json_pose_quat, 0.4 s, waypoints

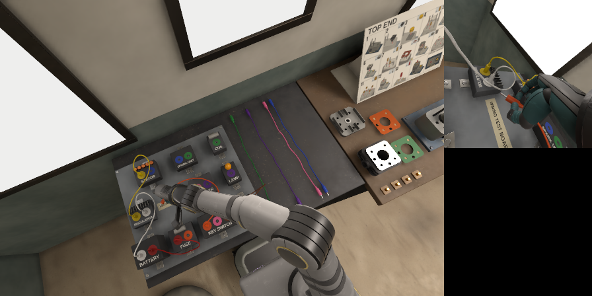R 513 294 92, 3 21 -98, 83 53 14, 2, tips 15 27 90, 16 47 92, 6 37 54. Base. Camera 282 130 901, 35 -11 -93, -45 -89 -6
{"arm": {"position": [0.513, 0.294, 0.092], "rotation": [0.036, -0.472, -0.875, -0.101], "gripper": 0.002, "thumb": [0.015, 0.027, 0.090], "index": [0.016, 0.047, 0.092], "middle": [0.006, 0.037, 0.054]}, "base": [0.000, 0.000, 0.000]}

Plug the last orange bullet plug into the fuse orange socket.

{"arm": {"position": [0.469, 0.286, 0.132], "rotation": [-0.165, -0.281, -0.939, -0.110], "gripper": 0.000, "thumb": [0.016, 0.031, 0.088], "index": [0.016, 0.043, 0.090], "middle": [0.006, 0.037, 0.055]}}
